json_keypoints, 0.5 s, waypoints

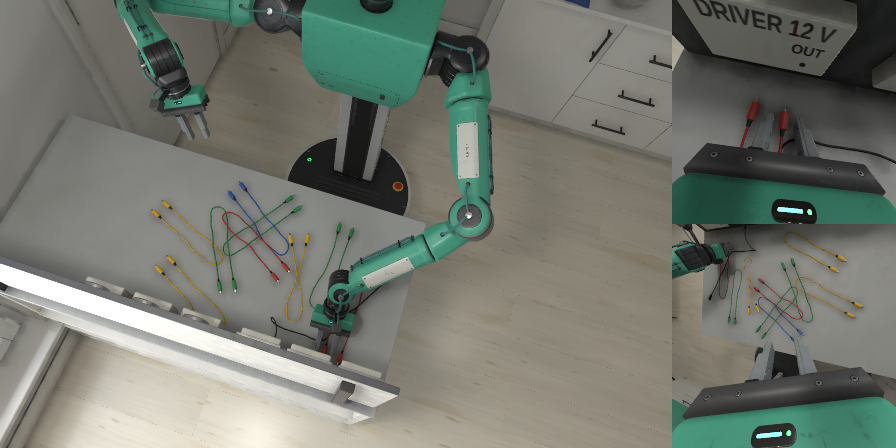R 436 -336 345, 28 35 -90, 30 -92 -26, 30. L 787 127 16, 64 2 -76, 2 -100 -1, 31. Base. Camera 1031 149 1468, -39 -7 -92, -30 95 6
{"right": {"points": [403.2, -378.0, 452.2, 428.7, -313.0, 351.4, 443.9, -359.2, 338.0]}, "left": {"points": [709.3, 123.9, 107.5, 787.3, 101.2, 15.5, 786.1, 152.1, 16.0]}, "base": [0.0, 0.0, 0.000]}

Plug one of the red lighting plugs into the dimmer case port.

{"right": {"points": [403.7, -378.0, 452.0, 429.1, -313.0, 351.2, 444.4, -359.2, 337.9]}, "left": {"points": [710.3, 124.8, 106.0, 787.5, 117.1, 13.8, 787.0, 137.1, 13.9]}}
